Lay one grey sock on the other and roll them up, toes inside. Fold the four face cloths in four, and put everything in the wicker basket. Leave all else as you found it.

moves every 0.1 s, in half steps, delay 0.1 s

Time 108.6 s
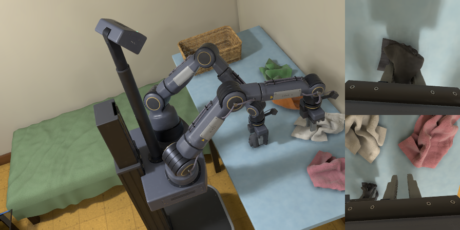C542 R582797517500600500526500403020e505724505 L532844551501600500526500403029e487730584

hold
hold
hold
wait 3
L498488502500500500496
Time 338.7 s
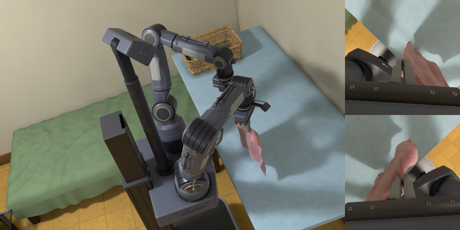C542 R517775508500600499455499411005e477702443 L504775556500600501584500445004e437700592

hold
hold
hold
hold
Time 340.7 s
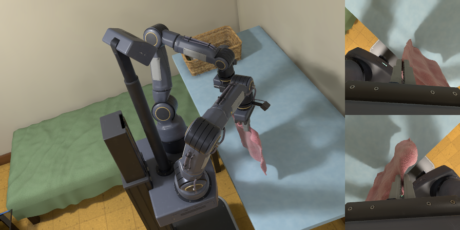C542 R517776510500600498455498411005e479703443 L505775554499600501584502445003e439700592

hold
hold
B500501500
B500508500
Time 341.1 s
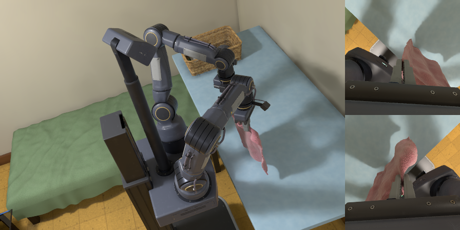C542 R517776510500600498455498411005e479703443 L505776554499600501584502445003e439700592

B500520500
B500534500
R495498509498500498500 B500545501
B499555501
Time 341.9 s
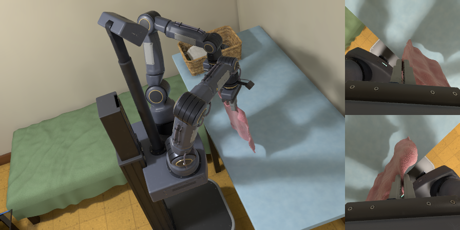C542 R507776545500600498455498411005e470703475 L494776590499600501584502446003e430700623

B500551500
B499544501
R497498496 B500533501
B500518500
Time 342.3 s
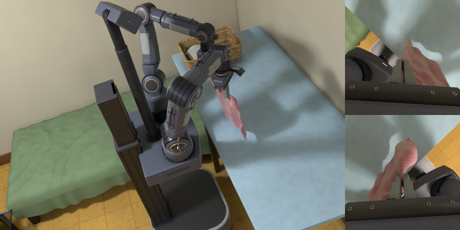C542 R501776566500600498455498411005e464703497 L489776610499600501584502446003e424700645

L501498492502500500500
hold
hold
hold
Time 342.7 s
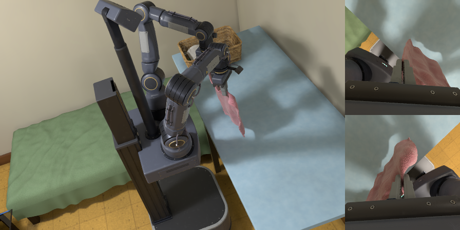C542 R501776567500600498455498411005e463702501 L488775612499600502584502446003e423700649

hold
hold
hold
hold
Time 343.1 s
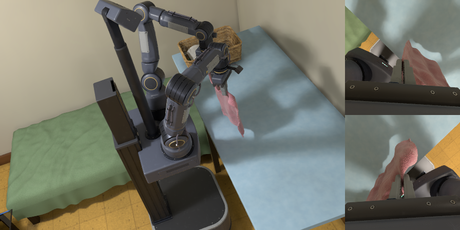C542 R501775568500600498455498411005e463703501 L488776612499600502584502446003e422700649

hold
hold
hold
hold
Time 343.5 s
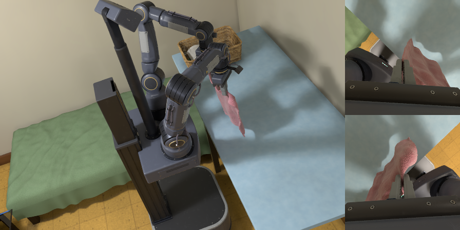C542 R501775568500600498455498411005e463703501 L488775612499600502584502446003e422700649

hold
hold
hold
hold
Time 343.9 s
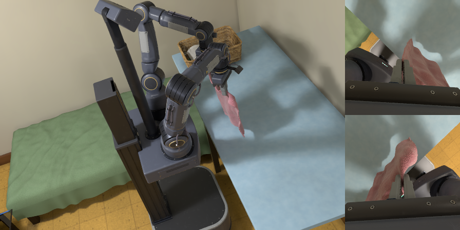C542 R501775568500600498455498411005e463703501 L488775612499600502584502446003e422700649

hold
hold
hold
hold
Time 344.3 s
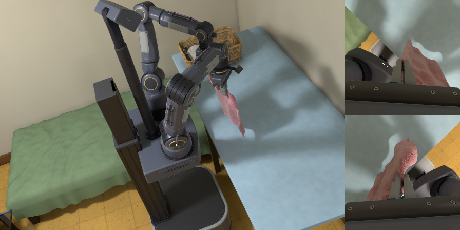C542 R501775568500600498455498411005e463703501 L488775612499600502584502446003e422700649

hold
hold
hold
hold
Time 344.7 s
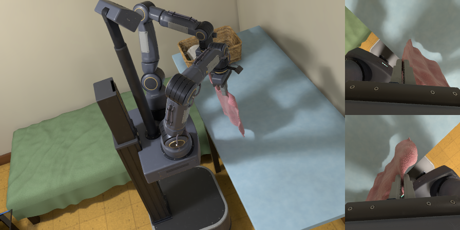C542 R501775568500600498455498411005e463703501 L488775612499600502584502446003e422700649

hold
hold
hold
hold
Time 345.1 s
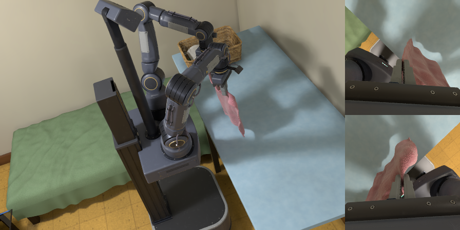C542 R501775568500600498455498411005e463703501 L488775612499600502584502446003e422700649

hold
hold
hold
hold
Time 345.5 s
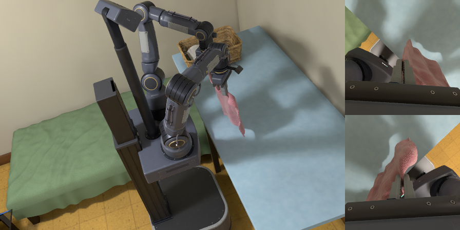C542 R501775568500600498455498411005e463703501 L488775612499600502584502446003e422700649

R498500500 L498500500
R496510499 L496510501
R494522497502500500500 L494522499
R494534497 L494534499498500498500
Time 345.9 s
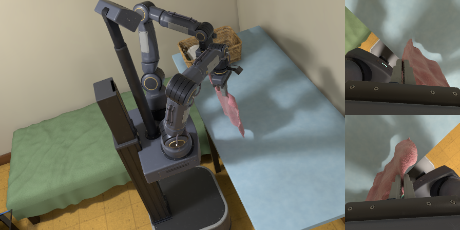C542 R500777568500600498455498411005e463703501 L488777612499600502584502446003e423700649

R496540497502500502500 L498540500
R508538501 L511538507498500498500
R525532507502500500500 L525532509
R548526514 L546526514
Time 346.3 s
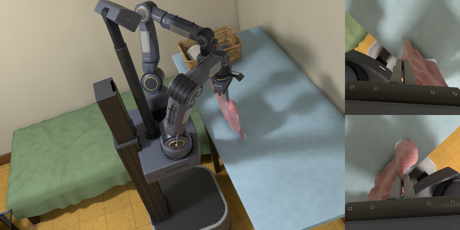C542 R501785568499600500455500411005e465703502 L489785613500600500584500446003e425701650

R565522516 L563522518
R567522517 L567522517
R563524518 L565526518
R556528515 L557528517
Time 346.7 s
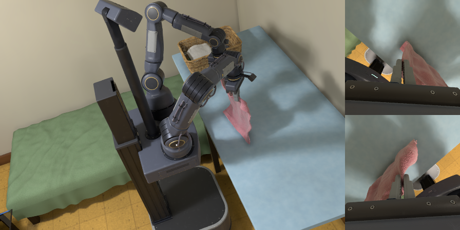C542 R515791571499600500455500411005e477707505 L503791616500600500584500446003e436703649

R552532513 L552532513
R550536514e553532517 L550536514
R548536514 L548538514
R548538512 L546538514
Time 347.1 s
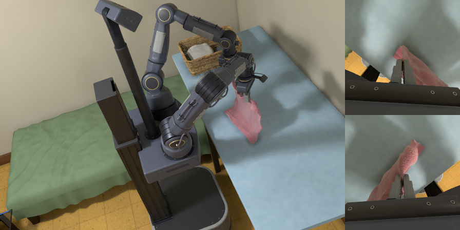C542 R527798575500600500455500411005e488713510 L515798620500600500584500446003e448707649

R548540512 L546538514
R548542512 L548540514
R546540512 L546540512
R546540512 L546542512
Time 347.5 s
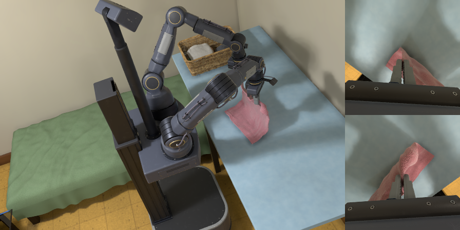C542 R537807577500600500455500411005e498720514 L525807622500600500584500446003e458713648

R544542512 L544542512
R544544512 L544544512
R542542511 L542542513
R538538509e533542518 L538540511
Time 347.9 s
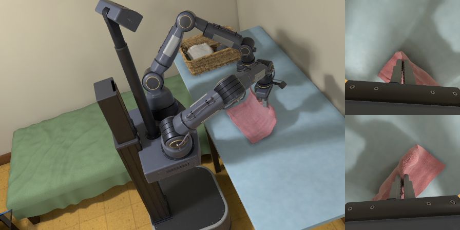C542 R547817580500600500455500411005e505727519 L535817625500600500584500446003e468721647

R531534508 L531534508
R523526505 L521526505
R515516504 L515518504
R506508503 L506508503
